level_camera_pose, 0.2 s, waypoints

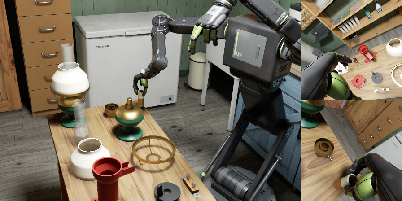R -24 809 1571, 1 100 -1, -76 1 65, 23, tips 15 26 125, 24 63 126, 6 65 125, -10 42 56, -22 42 51. L 193 380 1094, 0 100 0, 77 0 64, 96, tips 15 12 123, 23 -106 124, 6 -106 125, -10 -40 66, -21 -39 60. Base. Camera 939, 2 48 88, 100 -4 0
R494702643501600499424501565023t500500500i500500500m500500500r500500500l500500500 L548595524500600500577500564096t500500500i500500500m500500500r500500500l500500500 B500500500

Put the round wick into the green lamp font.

R494699643501600500424501565009t502513497i499493498m500496499r500501500 L548595523500600500577500564096
